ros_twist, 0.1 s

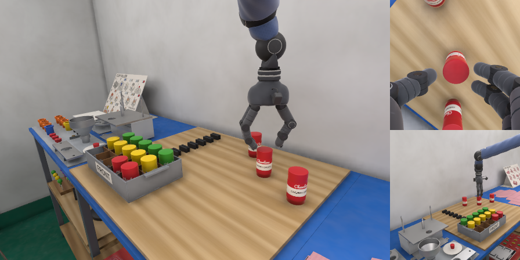R 883 -186 125, 0 0 -100, -82 57 0, 53, tips 0 -39 176, 15 37 178, -15 37 178. Base. Camera 373 -635 388, 49 81 -32, 85 -53 -5

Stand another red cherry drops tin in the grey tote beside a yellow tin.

twist: {linear: {x: 0.000, y: 0.002, z: -0.020}, angular: {x: 0.00, y: 0.00, z: 0.00}}
gripper: {position: 0.053}
thumb: {thumb_x: 0.000, thumb_y: 0.000, thumb_z: 0.000}
index: {index_x: 0.000, index_y: 0.000, index_z: 0.000}
middle: {middle_x: 0.000, middle_y: 0.000, middle_z: 0.000}
cmd_vel: {linear: {x: 0.000, y: 0.000}, angular: {z: 0.00}}
